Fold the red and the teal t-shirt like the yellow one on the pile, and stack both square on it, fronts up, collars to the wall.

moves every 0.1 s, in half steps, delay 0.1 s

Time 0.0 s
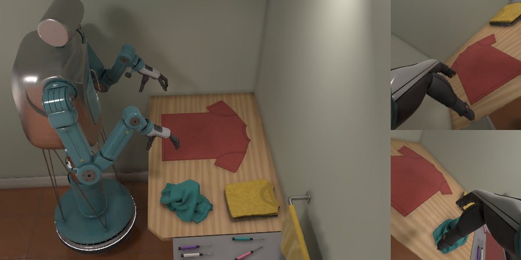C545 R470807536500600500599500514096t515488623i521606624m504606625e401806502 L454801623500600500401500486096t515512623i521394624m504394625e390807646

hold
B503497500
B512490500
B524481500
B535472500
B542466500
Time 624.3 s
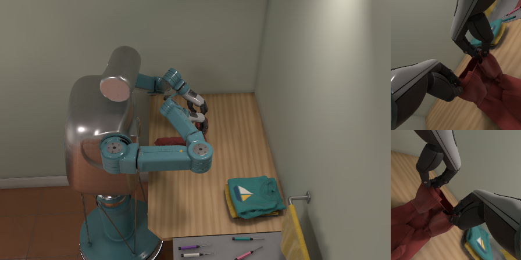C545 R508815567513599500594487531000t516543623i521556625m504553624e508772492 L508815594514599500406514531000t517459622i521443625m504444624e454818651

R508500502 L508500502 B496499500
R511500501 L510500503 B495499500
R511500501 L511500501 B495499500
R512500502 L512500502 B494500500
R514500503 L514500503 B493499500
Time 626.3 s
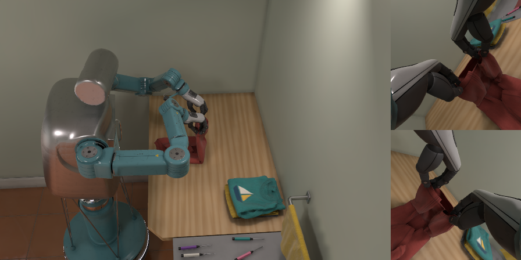C545 R508815567514599500594487531000t516543623i521556625m504553624e485772485 L508815594514599500406513531000t517459622i521443625m504444624e438814643

R534500508 L534500508 B483498501
R534500508 L534498508 B483498500
R534498508 L533498510 B483498500
R536500509 L534500508 B483498500
R536500509 L534500508 B483498500
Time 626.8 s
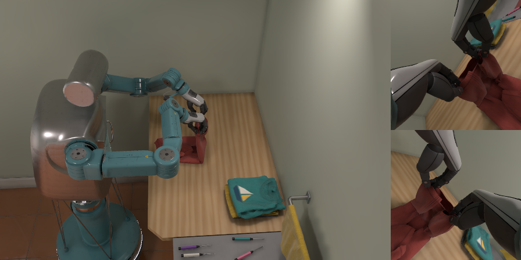C545 R508815567514599501594487531000t516543623i521556625m504553624e476772485 L508815594514599500406513531000t517459622i521443625m504444624e432812639

R534500508 L534500508 B483498500
R533500507 L534500508 B483498500
R532500509 L533500510 B484498500
R532500509e499492513 L532500509 B484498500
R533500510 L532500509 B484498500
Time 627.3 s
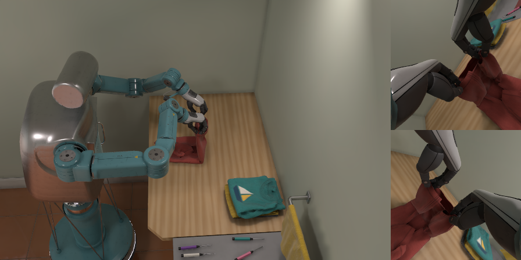C545 R508815567514599501594487531000t516543623i521556625m504553624e467772486 L508815594514599500406513531000t517459622i521443625m504444624e427809635

R533498507 L531500506 B485498500
R531498506 L530498508 B486499500
R530500508 L530500508 B486499500
R527500509 L527500509 B486498500
R527500506 L527500506 B487498500
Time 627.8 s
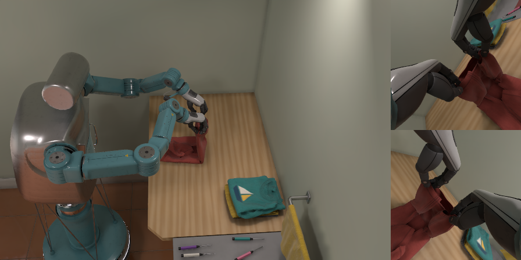C545 R508815567514599500594487531000t516543623i521556625m504553624e459772488 L508815595514599500406513531000t517459622i521443625m504444624e423806630

R525500505 L527500506 B488499500
R524500507 L526500508 B488499500
R521500507 L521500507 B489499500
R520500505 L519500504 B490499500
R520502505 L520500505 B491499500
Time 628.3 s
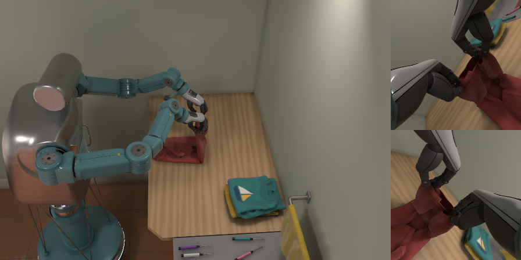C545 R508815567514599501594487531000t516543623i521556625m504553624e452772490 L508815595514599500406514531000t517459622i521443625m504444624e420804627

R519502504 L518500505 B491499500
R514500503 L514500503 B492499500
R512498502 L512500502 B494499500
R512500502 L512500502 B495499500
R511500501 L511500501 B495499500
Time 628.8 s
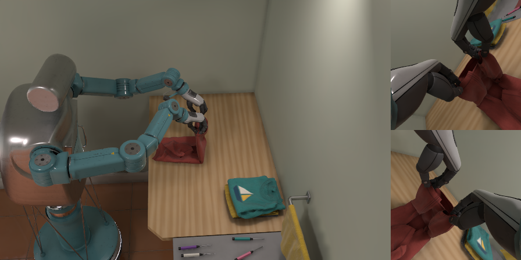C545 R508815567514599501594487531000t516543623i521556625m504553624e447772492 L508815595514599500406514531000t517459622i521443625m504444624e418802624

R505500503 L506500501 B496500500
R503498502 L503500502
B499500500
R504502500
L501498498
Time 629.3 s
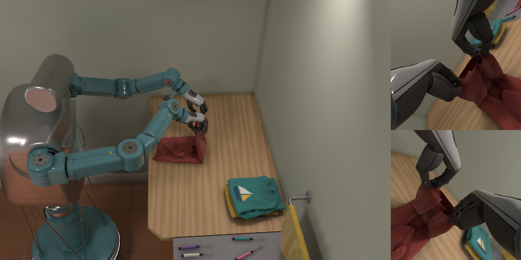C545 R508815567514599501594487531000t516543623i521556625m504553624e446772493 L508815595514599500406514531000t517459622i521443625m504444624e417801624

hold
hold
R500500500
hold
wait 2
R491502499 L491502499
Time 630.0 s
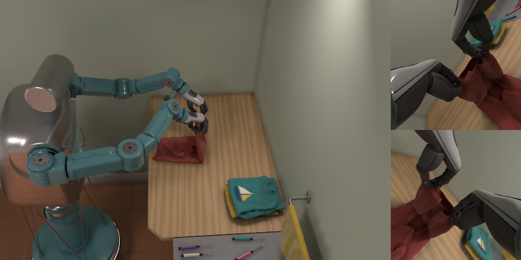C545 R508815567514599501594486531000t516543623i521556625m504553624e446772493 L508815594514599500406514531000t517459622i521443625m504444624e417801623

R485504498 L485504498
R480508498499500497500 L479508500501500498500
R478508499 L478508499499500497500
R476510498 L478510499
R476510498499500497500 L476510498
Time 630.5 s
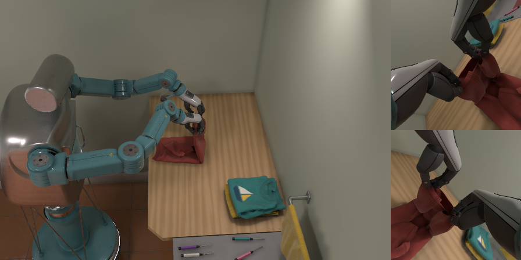C545 R504816567515599501594485531000t516543623i521556625m504553624e446773490 L504816594516599500406515531000t517459622i521443625m504444624e414805626

R476512498 L476512498501502498500
R476512498 L476512498
R475514499 L475514499499500497500
R475516499499502497500 L475514499
R473518498 L475518499
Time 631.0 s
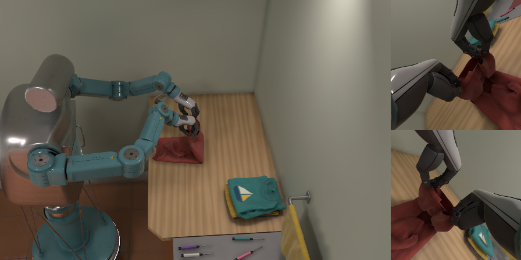C545 R497820566517599500594484531000t516543623i521556625m504553624e447776487 L497820594518598500406517531000t517459622i521443625m504444624e408810629

R473520498 L475520499500500500500
R475522499 L473522498501500498500
R474522501499500497500e500506496 L474524501
R474524501 L474526501499500497500
R474526501 L474526501
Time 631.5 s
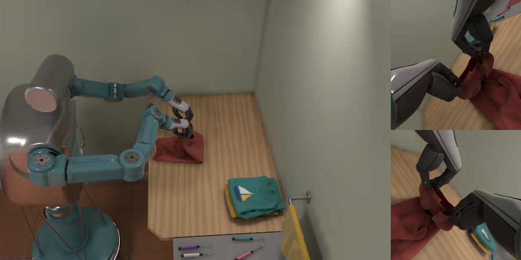C545 R490825566519598500593482531000t516543623i521556625m504553624e447778486 L491825594519598500407518531000t517459622i521443625m504444624e402815632

R475526499501500498500 L474524501
R472526500 L474524501
R474524501 L473524498501500498500
R474524501499500497500 L472524500499500497500i499511496
R472522500 L472524500499500497500
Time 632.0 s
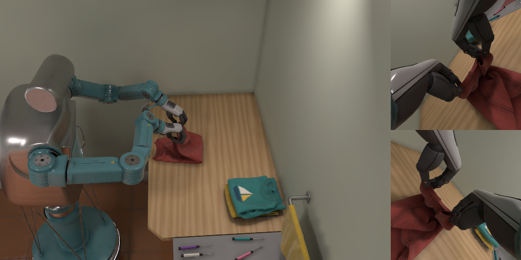C545 R484832566521598500593480531000t516543623i521556625m504553624e446783485 L484832594521598500407520531000t517459622i521443625m504444624e394820635

R472524500 L472524500
R472524500500500500500 L475522499501500498500m500503499
R474522501499500497500 L474522501
R475520499e496508502 L475520499499500497500
R477520500e496506502 L477520500
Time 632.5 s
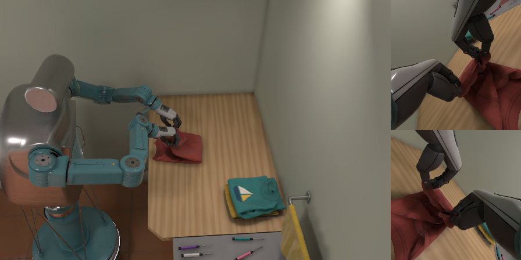C545 R477837566523597500593478531000t516543623i521556625m504553624e445787486 L477838594522597500407521531000t516459622i521443625m504445624e386823637

R478520499501500498500e497510501 L477520500
R479522500 L479522500501500498500
R481520501499500497500 L481520501
R481518501 L481518501
R482518499 L482516499499500497500
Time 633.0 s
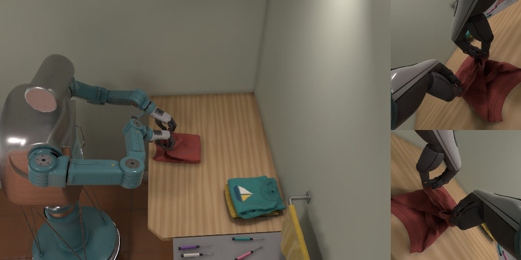C545 R471843566525597500592477531000t516543623i521556625m504553624e444790486 L471843594524597500408523531000t516459622i521443625m504445624e379825638

R484518500501500498500 L484518500
R486516501 L486518501t501489496
R487514499 L488514500
R493508500 L494508499
hold
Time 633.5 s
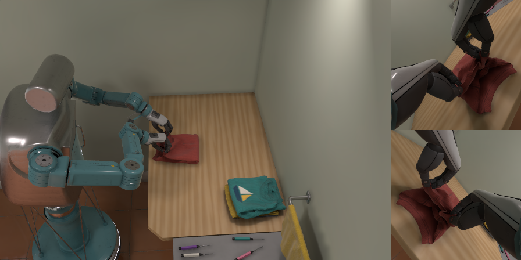C545 R467847566525597500592476531000t516543623i521556625m504553624e443793487 L468847594525597500408524531000t516459622i521443625m504445624e374826639

R500500500
hold
Lt501488496
hold
Lm500503499
Li500512496m500504499
hold
hold
Lt500487495i499513495
Lm501504498
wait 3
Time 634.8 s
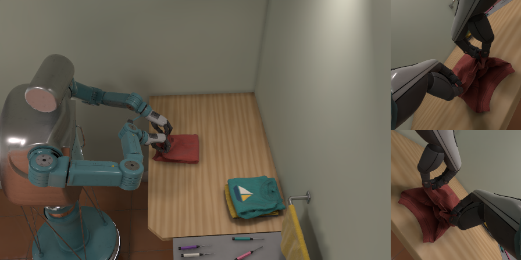C545 R467847566525597500592476531000t516543623i521556625m504553624e443793487 L468847594525597500408524531000t517459623i522443625m505445624e374826639

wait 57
R496504500 L496504500
R491506499 L490506501
R488508500499500502500 L488508500
R488510500 L488510500501500503500
R488512500498500503500 L488512500
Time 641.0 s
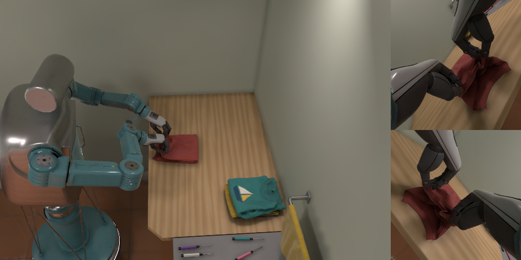C545 R465848566525597500592476531000t516543623i521556625m504553624e443794487 L465848594525597500408523531000t517459623i522443625m505445624e372826639

R487512499500500504500 L486512501500502504500
R488510500500500504500 L488510500500502504500
R491510499500500504500 L488508500500500504500
R491508499500500504500e502498501 L491508499500500504500
R493508500500500507500 L493508500500500504500
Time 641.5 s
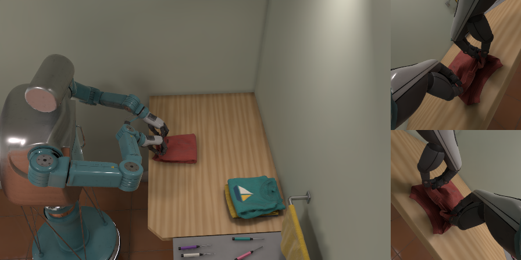C545 R462851566521598500593480531000t516543623i521556625m504553624e443795487 L462851594521598500407520531000t517459623i522443625m505445624e370826640

R495506501 L496508500501500505500
R496506500500500504500 L496506500500500504500
R500504500t500508497i500491497m500499499 L501502498t500492497i498508497m500502499
R506500501t499499500i500498499m500503500 L505502499t499501500i499502499m500498500
R508500502t499489501i500506500m500510501 L506500497t498512502i499493500m499491501
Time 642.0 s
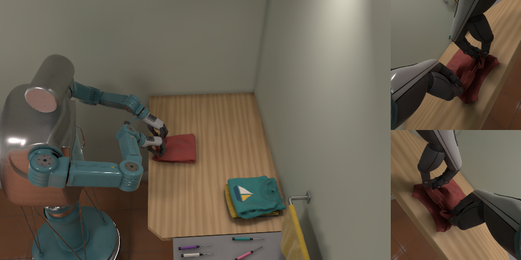C545 R462852566518598500594483531000t516542623i521556625m504554624e443795487 L462852594518598500407517531000t516459623i521443625m505445625e371826640

R508500502t499492501i500503500m500505501 L508500498t498508502i500497500m499495501
R508500502t499487501i500509500m500509501 L508500498t499512501i500491500m500491500
R505500503t500495501i500503500m500503500 L505500499t500509500i500492500m500492500
R496496500499500502500t500493500i500507500m500507500 L496496500501500503500m500493500
R485494498500500504500t500498500i500502500m500502500 L483494502501500505500
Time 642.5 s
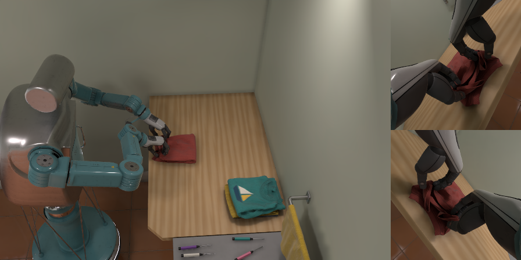C545 R463852567517599499594484531019t515530624i521564625m504564625e443795488 L463852593518598500407517531026t515474624i521433625m504432625e373827639

R479490497500500504500t500496500i500504500m500504500 L477490503501500505500t500501500
R476490498501500505500 L477490503499500506500
R483488497500500507500t500497500i500503500m500503500 L482488503499500506500
R488486498500500507500t500499500i500501500m500501500 L487486502500500507500
R496484500499500506500 L496484500500500507500t500495499i500502499m500502499
